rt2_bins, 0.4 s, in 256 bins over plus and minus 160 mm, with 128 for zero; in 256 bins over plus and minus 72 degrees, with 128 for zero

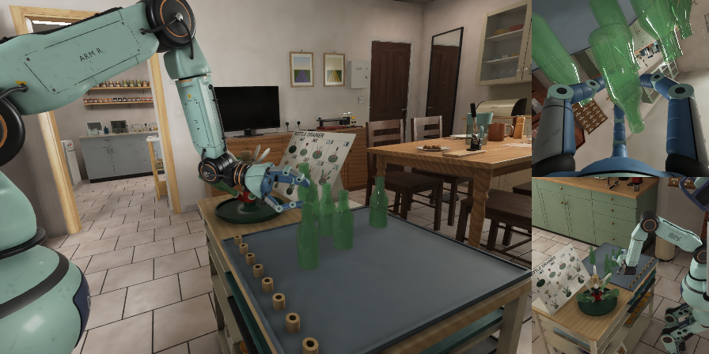R 505 -114 161, 47 -86 -21, 53 8 85, 50, tips 0 -32 146, 34 19 147, -26 13 145. Base. Camera 70 -529 344, 59 77 -23, 78 -62 -6

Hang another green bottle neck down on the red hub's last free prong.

0 125 119 173 137 101 119 192 128 128 128 128 128 128 129 130 129 128 128 128
